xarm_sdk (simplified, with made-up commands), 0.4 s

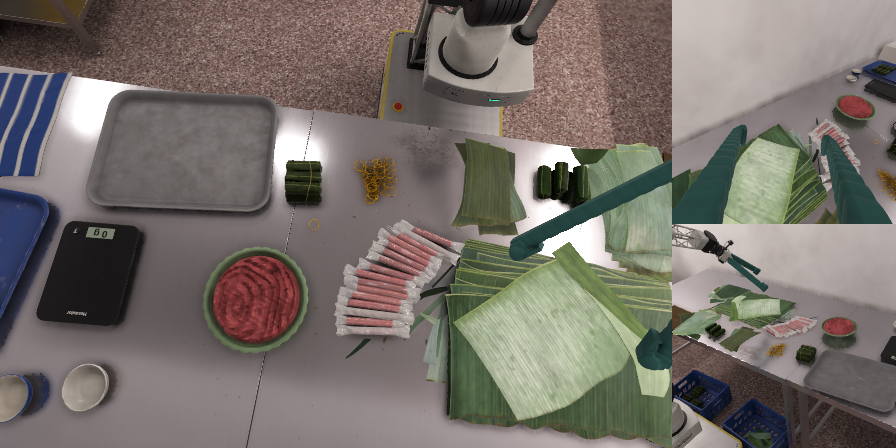R 949 28 260, 60 -36 -72, -62 -78 -12, 190. Camera 1057 -339 789, -31 -2 -95, -15 99 2
arm.set_servo_cartesian([948.7, 28.0, 259.6, -170.4, -43.2, -45.1])
arm.set_gripper_position(850)

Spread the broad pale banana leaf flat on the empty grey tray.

arm.set_servo_cartesian([981.7, 87.5, 207.9, -175.4, -37.2, -52.3])
